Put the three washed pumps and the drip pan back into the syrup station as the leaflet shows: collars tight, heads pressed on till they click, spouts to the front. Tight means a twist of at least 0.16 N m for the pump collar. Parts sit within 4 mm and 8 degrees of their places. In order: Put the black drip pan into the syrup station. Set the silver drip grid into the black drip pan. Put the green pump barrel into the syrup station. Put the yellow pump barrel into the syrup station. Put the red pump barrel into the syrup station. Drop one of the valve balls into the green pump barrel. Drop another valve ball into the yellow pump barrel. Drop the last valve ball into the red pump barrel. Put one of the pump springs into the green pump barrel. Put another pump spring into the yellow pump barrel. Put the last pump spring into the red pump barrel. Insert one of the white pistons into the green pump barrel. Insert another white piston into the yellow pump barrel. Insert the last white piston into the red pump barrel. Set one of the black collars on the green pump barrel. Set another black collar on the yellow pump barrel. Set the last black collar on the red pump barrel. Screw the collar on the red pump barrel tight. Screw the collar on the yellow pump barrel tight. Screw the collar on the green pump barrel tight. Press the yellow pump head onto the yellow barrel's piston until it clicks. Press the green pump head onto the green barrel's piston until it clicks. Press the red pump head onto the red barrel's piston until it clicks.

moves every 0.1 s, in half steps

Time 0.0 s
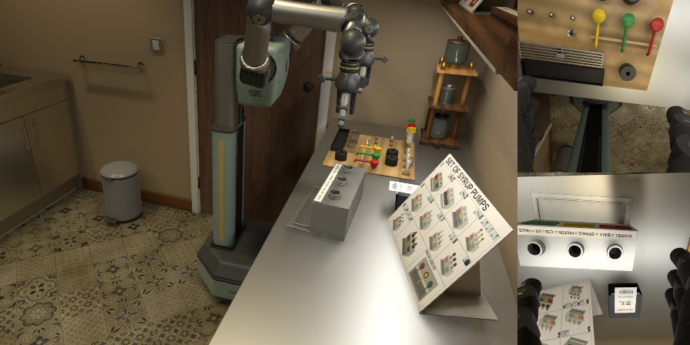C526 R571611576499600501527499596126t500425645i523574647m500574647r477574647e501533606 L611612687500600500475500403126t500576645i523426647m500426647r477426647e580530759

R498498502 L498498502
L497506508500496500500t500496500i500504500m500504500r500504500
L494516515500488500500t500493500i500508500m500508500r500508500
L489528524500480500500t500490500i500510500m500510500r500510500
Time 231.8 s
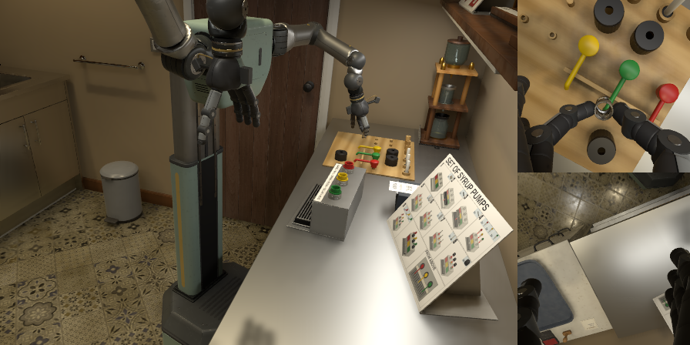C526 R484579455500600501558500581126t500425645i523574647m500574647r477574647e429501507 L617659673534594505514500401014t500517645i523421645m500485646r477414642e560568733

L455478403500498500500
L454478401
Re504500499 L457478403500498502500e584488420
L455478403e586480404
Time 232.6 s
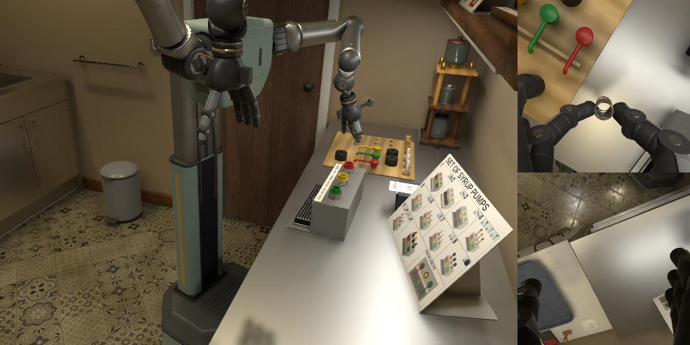C526 R484580455500600501558500581126t500425645i523574647m500574647r477574647e428501507 L599649630534594505517500401014t500517645i523422645m500485646r477414642e593556692

L455476405e528416347
L455476403500498502500e507412346
L455478405500496502500e493428356
L455478403e480440364
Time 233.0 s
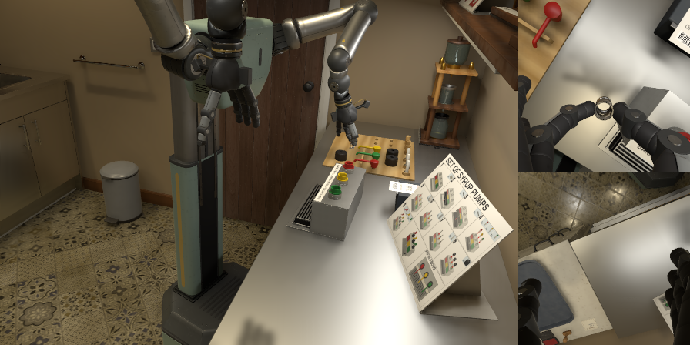C526 R483580455500600501558500581126t500425645i523574647m500574647r477574647e428501507 L590644608534594507519500402014t500517645i523422645m500485646r477414642e596538659

L455478405e469452377
L457476405e465466390
L459478409498498500500e461472402
L467486420e458474415
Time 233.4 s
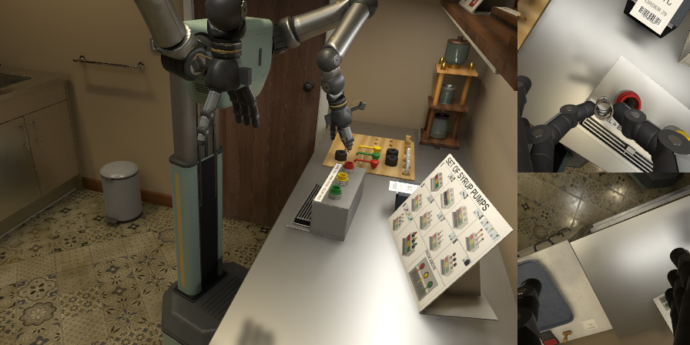C526 R483580455500600501558500581126t500425645i523574647m500574647r477574647e428501507 L581640587534594507520500402014t500517645i523422645m500485646r477414642e588529634

L477494434e467488434
L490506459
L501514480
L505512493
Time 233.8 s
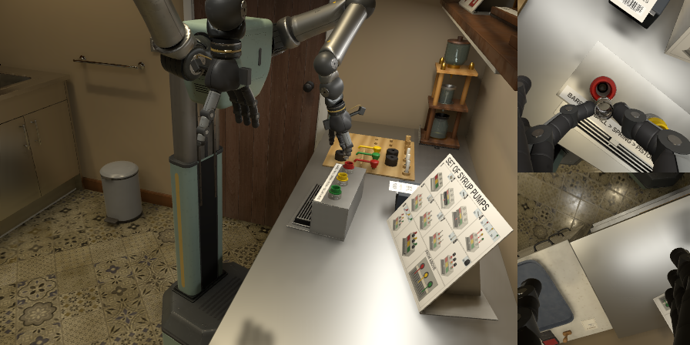C526 R483580455500600501558499581126t500425645i523574647m500574647r477574647e428501507 L579642578534594507520500402014t500517645i523422645m500485646r477414642e583529624

hold
hold
hold
hold
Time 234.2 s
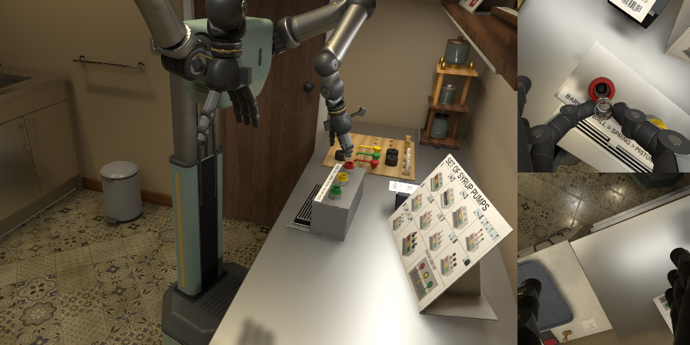C526 R483580455500600501558499581126t500425645i523574647m500574647r477574647e428501507 L579642578534594506520499402014t500517645i523422645m500485646r477414642e584529624

L501498504
L505498505
L511500507
L513504506500498500500
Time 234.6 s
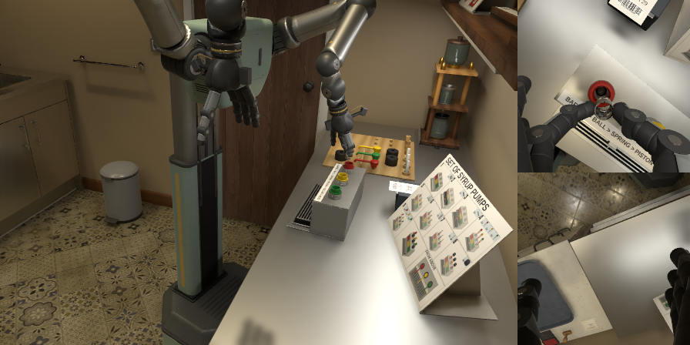C526 R483580455500600501558499581126t500425645i523574647m500574647r477574647e428501507 L581642579534594506520499402014t500517645i523422645m500485646r477414642e584529624

L513506508
L511510507
L504516503
L500520502t500496499m500506498r500499499
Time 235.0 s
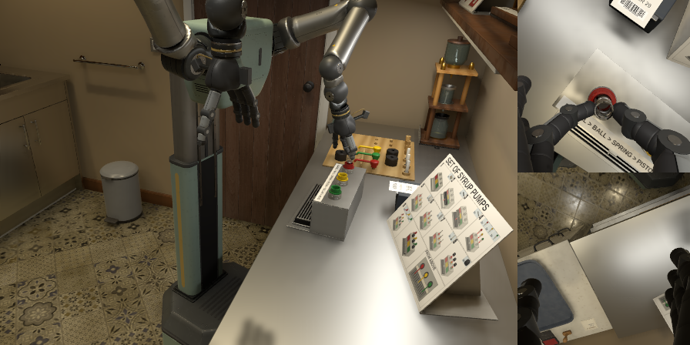C526 R483580455500600501558499581126t500425645i523574647m500574647r477574647e428501507 L583645579534594507521500402014t500517645i523422645m500485646r477414642e585531625

L500522502t500499500m500501500r500499500
L499520504t500501500m500499500
hold
Lt500501500m500500499
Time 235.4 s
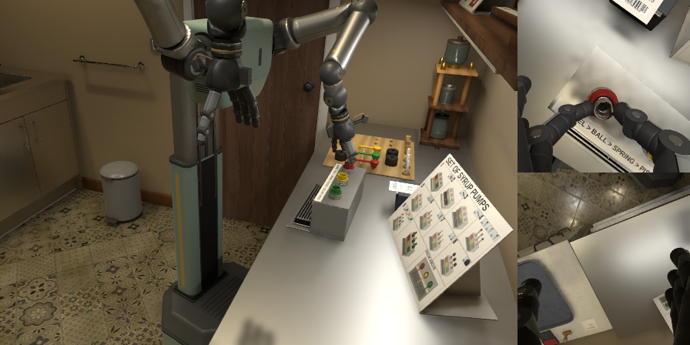C526 R483580455500600501558499581126t500425645i523574647m500574647r477574647e428501507 L583649579534594507521500402018t500518645i523422645m500483647r477414642e586534623

Lt500502500i500498499m500499500
Lt500505500i500497499m500495500
Lt500506500i500487493m500495500r500491494
Lt500504500i500484490r500489492
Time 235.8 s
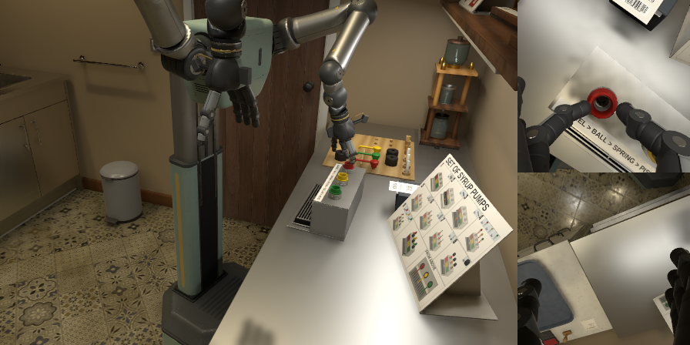C526 R483580455500600501558499581126t500425645i523574647m500574647r477574647e428501507 L583648579534594507521499402026t500523645i523414641m500479646r477409639e586534623

Li500484489r500488491
Li500489492r500492493
L503498506i500492494r500493494
Li500495496r500496496
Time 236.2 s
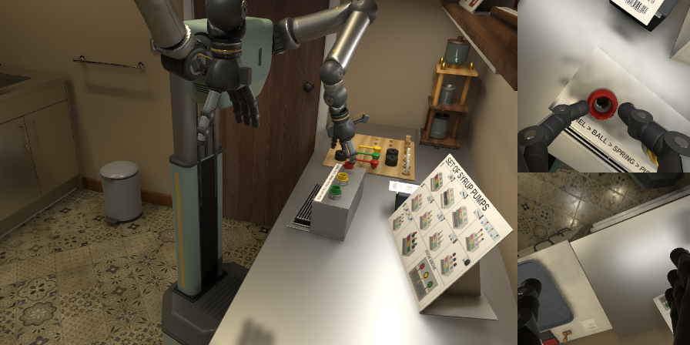C526 R483580455500600501558499581126t500425645i523574647m500574647r477574647e428501507 L583648580534594507521500402028t500524645i523399631m500478646r477401632e586534624

Lr500496496
hold
Lr500498498
L498496502t500498500m500501500r500496497
L501480504t500498499m500502499
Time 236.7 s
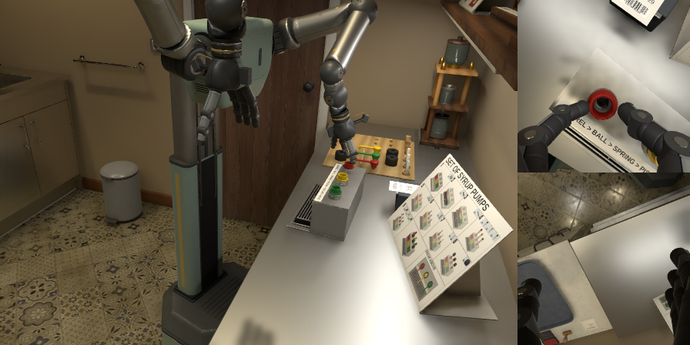C526 R483580455500600501558499581126t500425645i523574647m500574647r477574647e428501507 L583648580534594507521500402028t500523645i523398630m500478646r477400632e586534624

L503462506t500494498i500501501m500507498r500498498
L510456517500502498500t500499500i500499499m500502500r500498498
L522460529501502496500t500498500i500500499m500502500r500500499
L543472547501502496500t500501501i500499499m500498502r500499499e506476548
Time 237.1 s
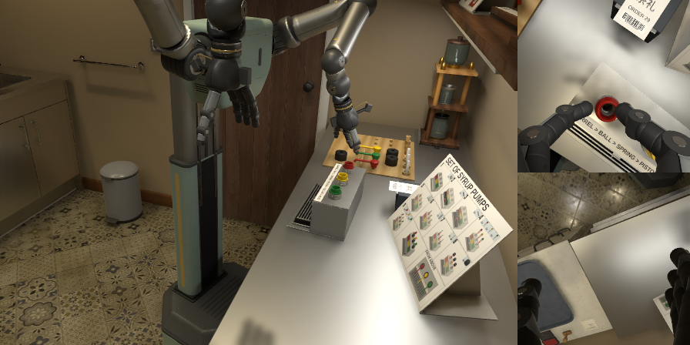C526 R483580455500600501558499581126t500425645i523574647m500574647r477574647e428501507 L587639584536593507520500402022t500521644i523399631m500481646r477399630e586528630

L559486565501500494500i500498498m500499501r500499499
L567500576501502494500
L569512577501502494500
L571518577501502494500
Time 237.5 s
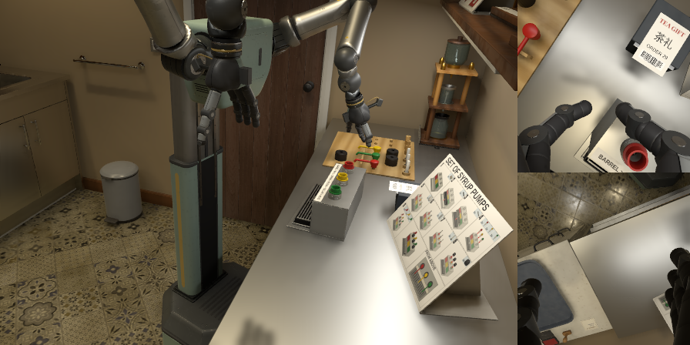C526 R484580455500600501558499581126t500425645i523574647m500574647r477574647e428501507 L602640599540591507519500402024t500522645i523399631m500480647r477398629e590527646

L569518575501502492500e525536583
L569518577501502492500e522542590
L569520579501502492500e517546593
L569518575501502492500e511552593
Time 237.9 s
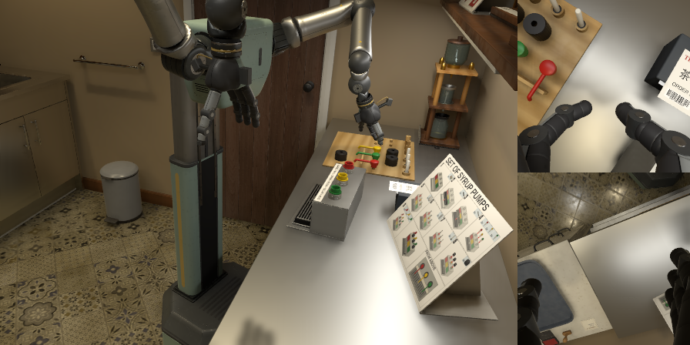C526 R483580455500600501558499581126t500425645i523574647m500574647r477574647e428501507 L617644616545589507517500401024t500522645i523399631m500480647r477398629e594535666

L569518577501502492500e503562600
L569518575501502492500e495564600
L569520577501502492500e488564592
L571518575501502492500e482562587
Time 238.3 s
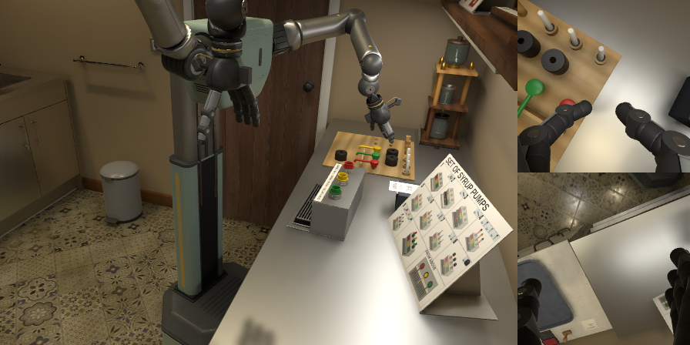C526 R484579455500600501558499581126t500425645i523574647m500574647r477574647e428501507 L633649633549587508515500401024t500522645i523399631m500480647r477398629e593549688

L568518574501502492500e473560584
L569520575501502492500e470560577
L569518575501502492500e470546565
L569518577501502492500
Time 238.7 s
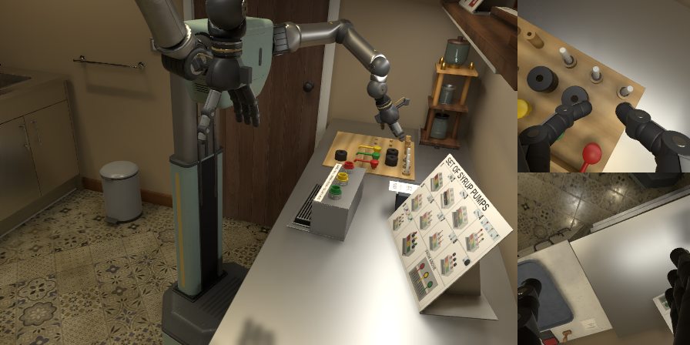C526 R484579455500600501558500581126t500425645i523574647m500574647r477574647e428501507 L648653649554584508514500401024t500522645i523399631m500480647r477398629e587561705

L568520574499502492500
L568526574499502492500
L564534570501502492500
L554542559501502492500
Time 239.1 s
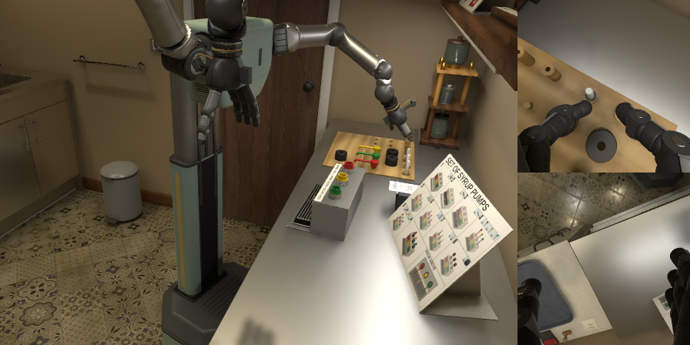C526 R484579455500600501558500581126t500425645i523574647m500574647r477574647e428501507 L663660665558581508513500401024t500522645i523399631m500480647r477398629e582565713

L542550545499504492500
L524548527
L507540509499502496500
L498520498
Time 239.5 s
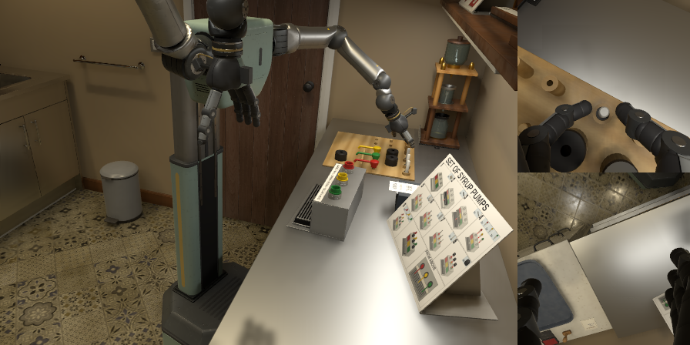C526 R484579455500600501558500581126t500425645i523574647m500574647r477574647e428501507 L668670671561579507512500401024t500522645i523399631m500480647r477398629e582568712

L496506499
L496498499500500500500
hold
hold
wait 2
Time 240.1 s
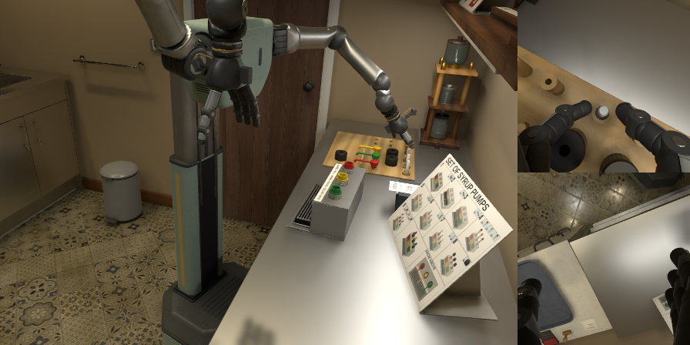C526 R484579455500600501558500581126t500425645i523574647m500574647r477574647e428501507 L668670670561579507512500401024t500522645i523399631m500480647r477398629e582568712

L498498498
hold
L496498499
hold
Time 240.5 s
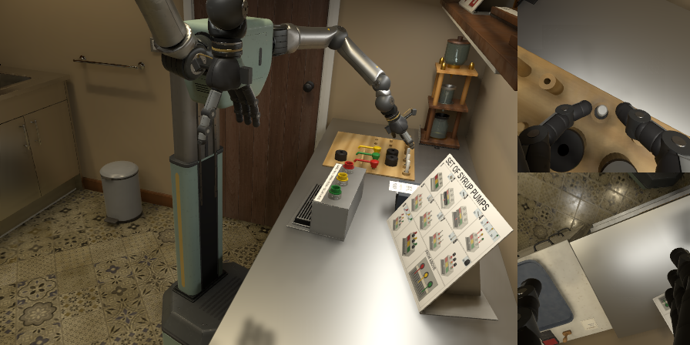C526 R484579455500600501558500581126t500425645i523574647m500574647r477574647e428501507 L668670670561579507512500401024t500522645i523399631m500480647r477398629e582568712

hold
hold
L498504502
L499512504e502510498
L499518504e503514494
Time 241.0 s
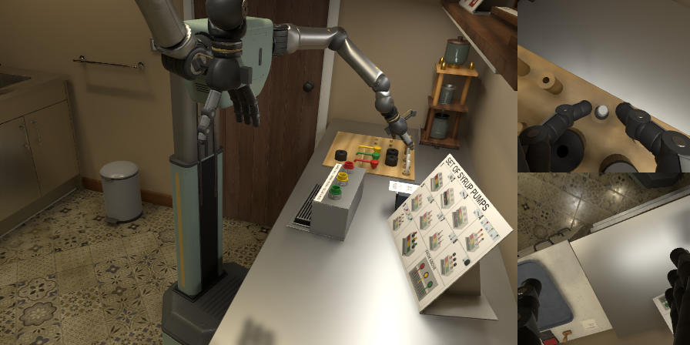C526 R484579455500600501558500581126t500425645i523574647m500574647r477574647e428501507 L668672670561579507512500401024t500522645i523399631m500480647r477398629e582569712

L498522502t500498500i500498498m500502500e505516491
L498518498t500495500m500505500e507512489
L498514500t500495500m500505500
L498506500t500495500m500505500
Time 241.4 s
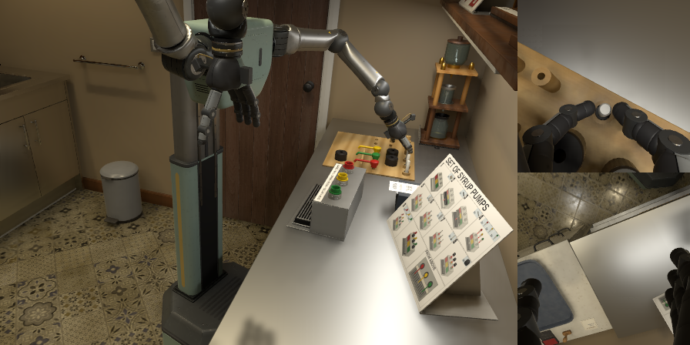C526 R484579455500600501558500581126t500425645i523574647m500574647r477574647e428501507 L668676671561579507512500401015t500518645i523400631m500484647r477398629e583572711

Lt500495500m500505500
Lt500495500m500505500
Lt500495500m500505500
Lt500498499i500498498m500505498r500500501
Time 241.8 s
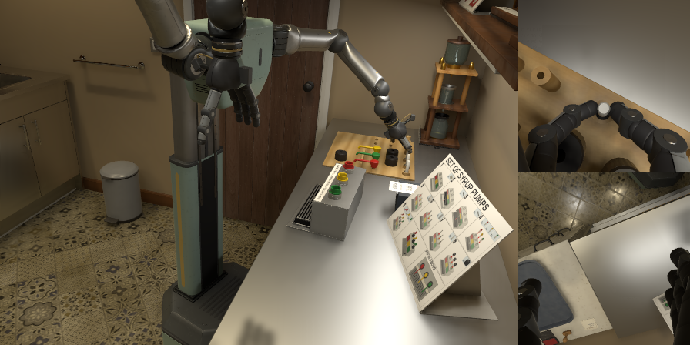C526 R484579455500600501558500581126t500425645i523574647m500574647r477574647e428501507 L668676670561579507512500401010t500514646i523400631m500487648r477398629e583572711

Lt500495497i500500499m500510495r500504503
Lt500492496i500504503m500514493r500506505
Li500506505r500509507
L498494500t500491497i500505504r500506504
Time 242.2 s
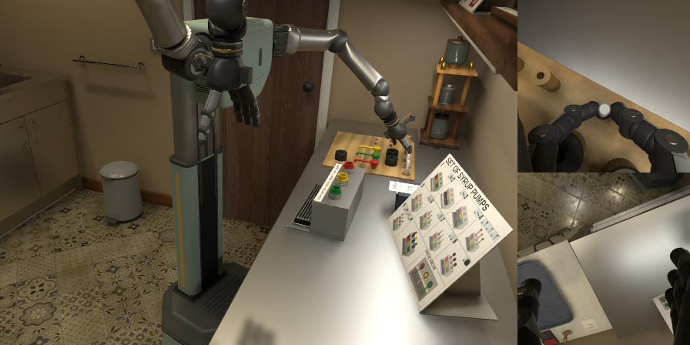C526 R484579455500600501558500581126t500425645i523574647m500574647r477574647e428501507 L668676670561579507512500401008t500514645i523407637m500489646r477408638e583572711

L498476500i500503502r500503502
L496456499i500503502r500501500
L489436493500504500500
L481424482500510500500i500503502
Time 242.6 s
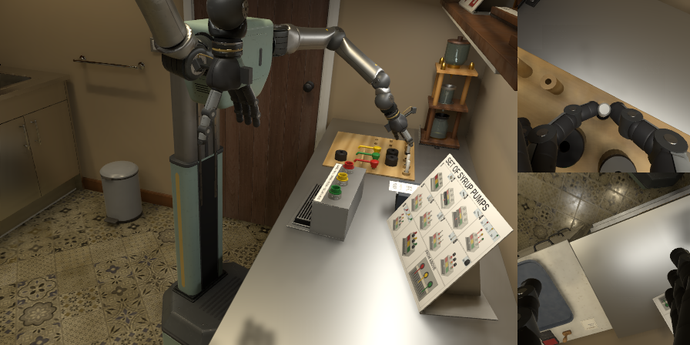C526 R484579455500600501558500581126t500425645i523574647m500574647r477574647e428501507 L667666669561579506509500400008t500514645i523410639m500488646r477415642e581570714

L467424462500514500500
L450432446500514500500
L441444433500516500500
L437454426500516500500
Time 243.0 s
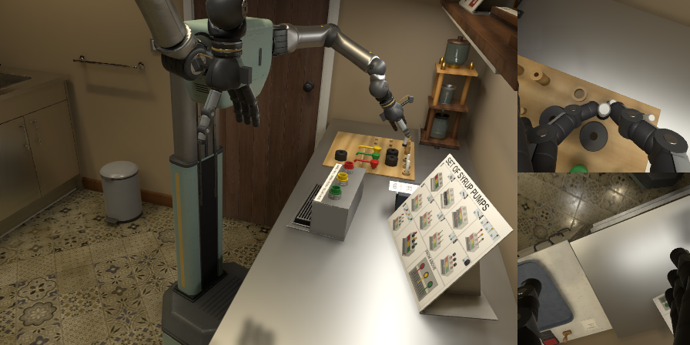C526 R484579455500600501558500581126t500425645i523574647m500574647r477574647e428501507 L656652656562579498498500400008t500514645i523412641m500488646r477416643e576567719

L435464422500516500500
L433470420500516500500
L433476424500516500500e523486473
L431478423500516500500
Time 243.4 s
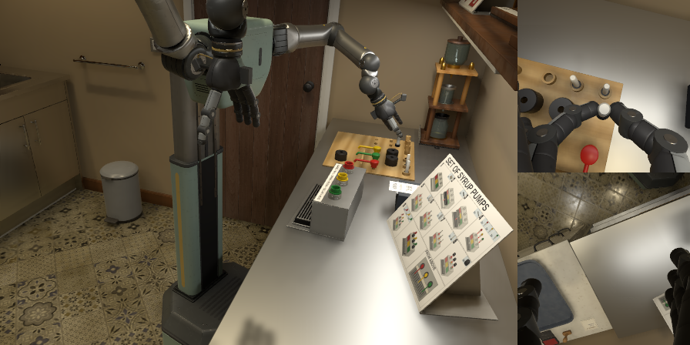C526 R484579455500600501558500581126t500425645i523574647m500574647r477574647e428501507 L642646639561578491486500401008t500514645i523412641m500488646r477416643e579565716

L431480421500516500500
L431484421500516502500
L433482422500514502500
L431482423500516500500e541482432
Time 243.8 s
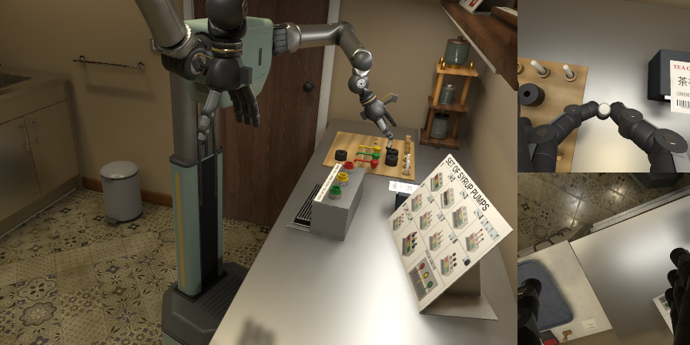C526 R484579455500600501558500581126t500425645i523574647m500574647r477574647e428501507 L627642621560579484474500403008t500514645i523412641m500488646r477416643e587563705

L433482422500516500500e540476422
L433482422500516500500
L431482421500516502500
L429482421500516502500e530458391
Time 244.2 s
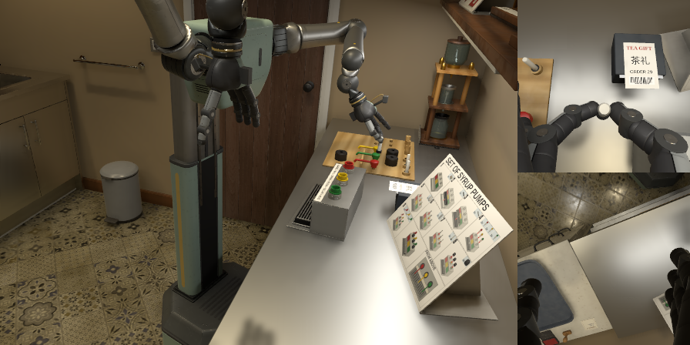C526 R484579455500600501558500581126t500425645i523574647m500574647r477574647e428501507 L613639603557579477462500407008t500514645i523412641m500488646r477416643e595558687

L431482421500516500500e520434378
L433482422500516500500e506424378
L433482424500516500500e497440385
L431480425500516500500e487446387
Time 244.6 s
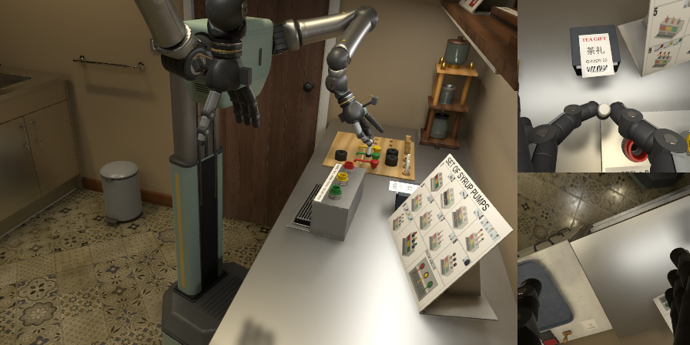C526 R483580455500600501558500581126t500425645i523574647m500574647r477574647e428501507 L598635585554579470451500413008t500514645i523412641m500488646r477416643e597544661

L431482423500516502500e475446386
L433482424500516502500
L433482424500516500500e472476409
L433484424500516500500e459464409
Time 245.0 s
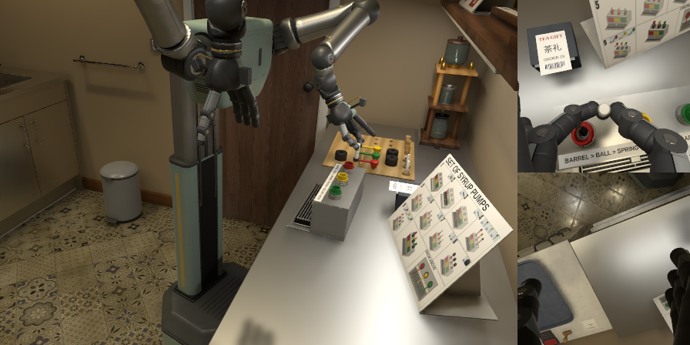C526 R483580455500600501558500581126t500425645i523574647m500574647r477574647e428501507 L583632567550579464441500419008t500514645i523412641m500488646r477416643e591535638

L433482424498516500500e455464417
L431482423498516500500
L431486423500516500500
L436496426500516500500
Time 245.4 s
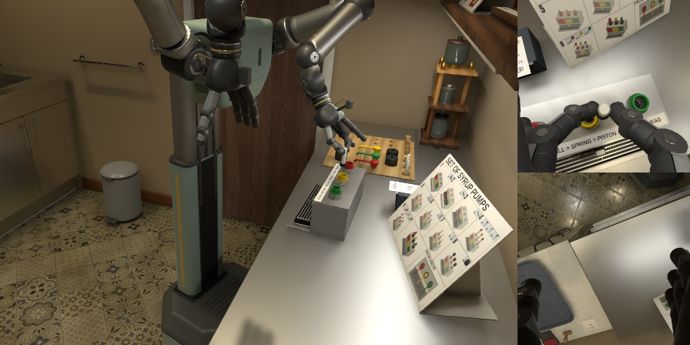C526 R483580455500600501558499581126t500425645i523574647m500574647r477574647e428501507 L569629549546579459432501426008t500514645i523412641m500488646r477416643e582529620

L443508433498514500500
L452520446498512502500
L469528468500510502500
L486530486498508500500
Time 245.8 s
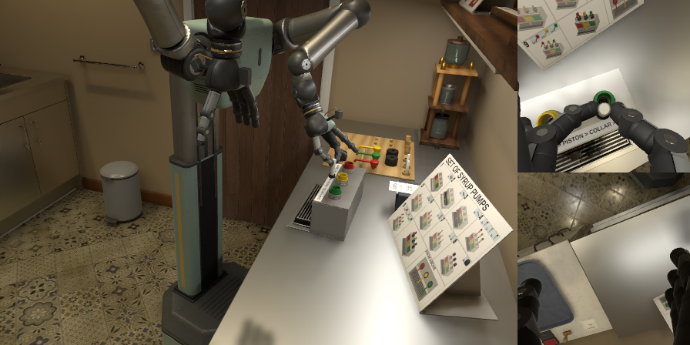C526 R483580454500600501558499581126t500425645i523574647m500574647r477574647e428501507 L560634538541579455426500432008t500514645i523412641m500488646r477416643e577534609

L496520499
hold
L499498504
hold
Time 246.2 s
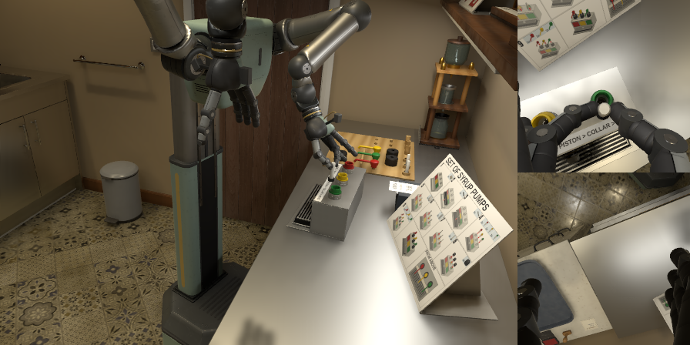C526 R483580455500600501558499581126t500425645i523574647m500574647r477574647e428501507 L560635538541579454426500433008t500514645i523412641m500488646r477416643e577536608

hold
hold
L501498506
hold
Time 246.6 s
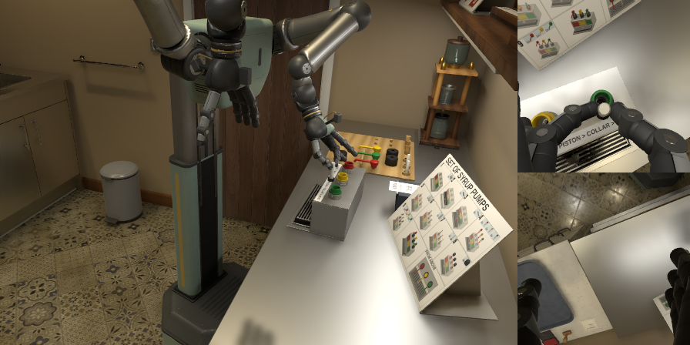C526 R483580455500600501558499581126t500425645i523574647m500574647r477574647e428501507 L560635538541579454426500433008t500514645i523412641m500488646r477416643e577536609

hold
hold
hold
L504500499
L507500495e498498498
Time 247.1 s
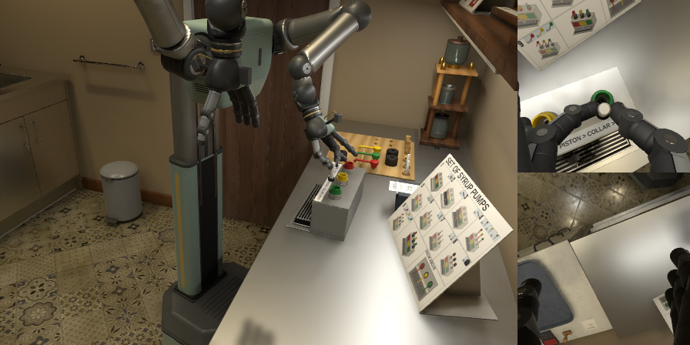C526 R483580455500600501558499581126t500425645i523574647m500574647r477574647e428501507 L560636538541579454426500433008t500514645i523412641m500488646r477416643e577536609

L513502488
L514502484500500500500
L513504488
L509504493t500491496i500501500m500512495r500496497
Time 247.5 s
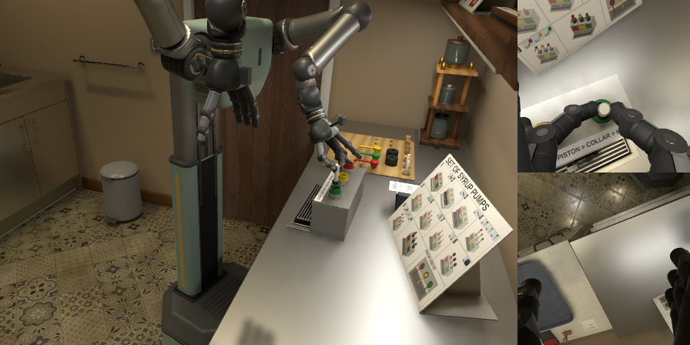C526 R483580455500600501558499581126t500425645i523574647m500574647r477574647e428501507 L563636535541579454426500433008t500514645i523412641m500488646r477416643e577537609

L504510497
L500516502i500502501
L499524504i500504502
L499532504t500494498m500509497r500496497
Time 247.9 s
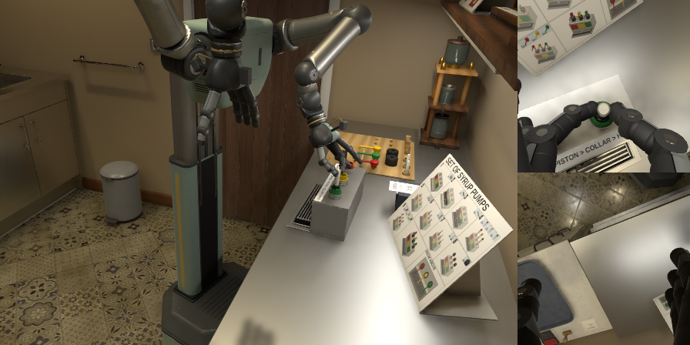C526 R483580455500600501558499581126t500425645i523574647m500574647r477574647e428501507 L564640534541579454426500433008t500513645i523415642m500488646r477416643e578540608

L500530502t500498499i500501500m500503499r500498499
L500522502t500501500i500497499m500500499r500499500
L499512504m500500499
L499502504t500501500m500500499
